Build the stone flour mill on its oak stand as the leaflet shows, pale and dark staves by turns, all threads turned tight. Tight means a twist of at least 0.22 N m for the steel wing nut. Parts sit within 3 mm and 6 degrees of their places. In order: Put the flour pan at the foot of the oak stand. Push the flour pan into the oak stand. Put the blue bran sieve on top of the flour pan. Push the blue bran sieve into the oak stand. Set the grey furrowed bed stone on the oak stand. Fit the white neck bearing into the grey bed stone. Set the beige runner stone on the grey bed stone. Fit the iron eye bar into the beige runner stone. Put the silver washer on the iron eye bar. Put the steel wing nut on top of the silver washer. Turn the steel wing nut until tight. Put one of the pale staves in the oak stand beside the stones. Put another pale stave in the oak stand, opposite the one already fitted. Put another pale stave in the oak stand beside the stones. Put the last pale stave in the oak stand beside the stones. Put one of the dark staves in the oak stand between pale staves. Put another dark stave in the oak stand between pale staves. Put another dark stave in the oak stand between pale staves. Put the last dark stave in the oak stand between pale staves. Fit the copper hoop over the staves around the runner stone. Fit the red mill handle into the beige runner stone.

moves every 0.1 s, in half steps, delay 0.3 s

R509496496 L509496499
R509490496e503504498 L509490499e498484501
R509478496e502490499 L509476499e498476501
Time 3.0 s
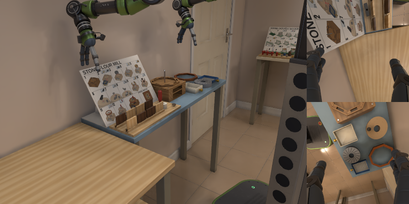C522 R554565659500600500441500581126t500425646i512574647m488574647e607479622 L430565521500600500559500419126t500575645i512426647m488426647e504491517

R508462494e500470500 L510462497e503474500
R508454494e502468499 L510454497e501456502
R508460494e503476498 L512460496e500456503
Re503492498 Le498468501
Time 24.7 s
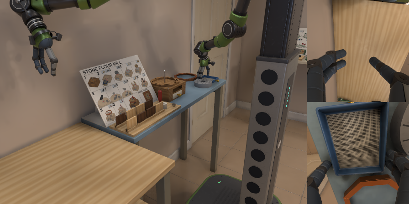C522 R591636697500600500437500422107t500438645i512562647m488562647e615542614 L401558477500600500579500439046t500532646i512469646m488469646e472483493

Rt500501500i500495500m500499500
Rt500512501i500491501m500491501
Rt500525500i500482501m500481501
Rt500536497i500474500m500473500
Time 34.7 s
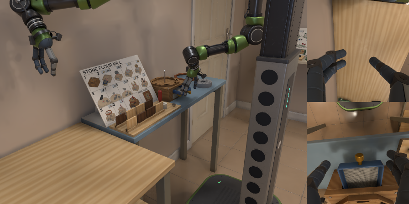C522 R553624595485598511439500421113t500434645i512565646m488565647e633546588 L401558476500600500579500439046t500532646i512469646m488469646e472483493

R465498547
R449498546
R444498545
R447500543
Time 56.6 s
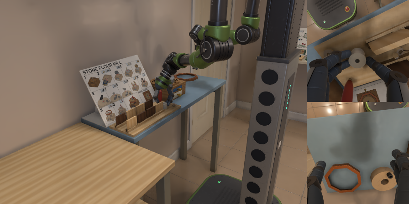C522 R579606668500600499439499421126t500425645i512575646m488574646e625546590 L511631563500600500408500462026t500522645i512479647m488479647e562547496

L502440506
L503408532
L506386560
L505376587
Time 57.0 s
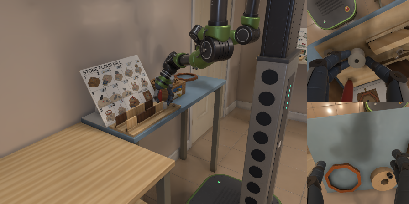C522 R579606668500600499439499421126t500425645i512575646m488574646e625546590 L511628563500600500408500462025t500521645i512479646m488479646e563546495

L507374603
L509386616
L510398628
L511418640
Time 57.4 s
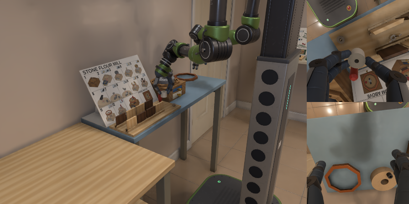C522 R579606668500600499439499421126t500425645i512575646m488574646e625546590 L512611573500600500408500462025t500521645i512479646m488479646e560547502

L512434648
L511448654
L511458650
L508478622
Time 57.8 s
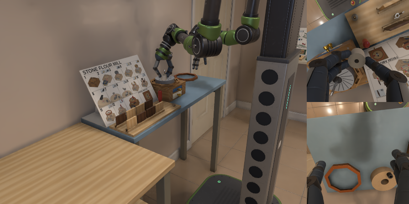C522 R578606668500600499439499421126t500425645i512575646m488574646e625546590 L513595594500600500408500462025t500521645i512479646m488479646e554544522

L507500586
L505510545
hold
hold
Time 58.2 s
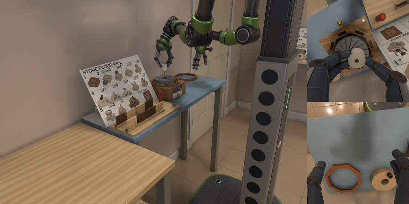C522 R579606668500600499439499421126t500425645i512575646m488574646e625546590 L514589618500600499408500462025t500521645i512479646m488479646e551536542

hold
hold
hold
L500504497503500498500
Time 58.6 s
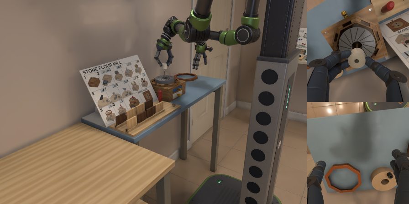C522 R579606668500600499439499421126t500425645i512575646m488574646e625546590 L515590622500600500408500462025t500521645i512479646m488479646e550535544

L500510497504500495500
L502514496
L502514496
hold
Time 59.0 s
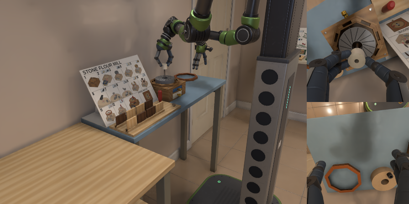C522 R579606668500600499439499421126t500425645i512575646m488574646e625546590 L515591622501600501408501462025t500521645i512479646m488479646e550535544

L500504497
hold
hold
hold
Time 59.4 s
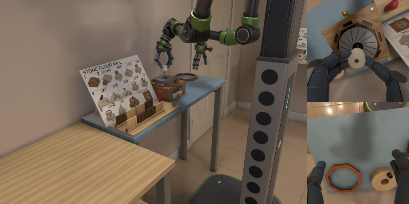C522 R579606668500600499439499421126t500425645i512575646m488574646e625546590 L515593622502600501408503462025t500521645i512479646m488479646e550535544

L500520497
L500542497
L500558497
L500560497
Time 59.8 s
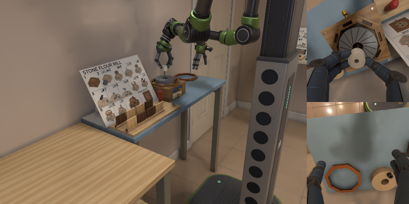C522 R579606668500600499439499421126t500425645i512575646m488574646e625546590 L515594622502600502408503462025t500521645i512479646m488479646e550535544

L499550496
L499540496502500499500
L499532496t500489497
L500526497
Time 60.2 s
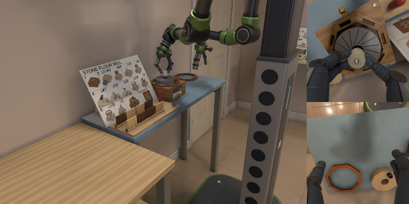C522 R579606668500600499439499421126t500425645i512575646m488574646e625546590 L515603622502600501408503462025t500521645i512479646m488479646e550534545

L500518497
hold
L500506497
Lt500492498i500508498m500508498
